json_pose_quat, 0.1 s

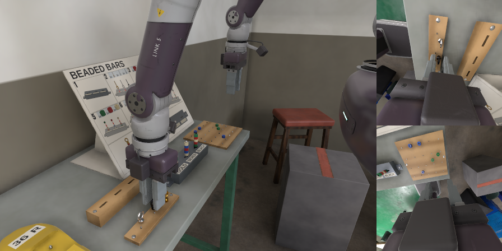R 453 -275 161, 0 0 -100, -1 -100 0, 40. L 465 192 32, 1 0 -100, 100 -8 1, 20. Base. Camera 206 540 389, 42 -82 -40, -89 -46 1
{"right": {"position": [0.453, -0.275, 0.161], "rotation": [0.000, 1.000, -0.003, 0.001], "gripper": 0.040}, "left": {"position": [0.465, 0.192, 0.032], "rotation": [0.003, 0.734, 0.679, 0.004], "gripper": 0.020}, "base": [0.000, 0.000, 0.000]}

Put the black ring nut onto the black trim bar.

{"left": {"position": [0.464, 0.192, 0.031], "rotation": [0.003, 0.735, 0.678, 0.004]}}
